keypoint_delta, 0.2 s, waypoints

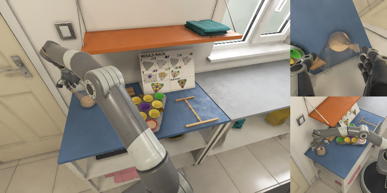R -399 527 655, 10 97 23, -91 -1 41, 136, tips 0 -81 176, 30 78 178, 0 78 178, -30 78 178. Base. Head -31 42. Camera 1419, 0 67 74, 100 0 0

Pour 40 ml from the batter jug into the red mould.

R497472493505500497497500501t500499501i500500500m500500500r500500500 B500500500 E500500
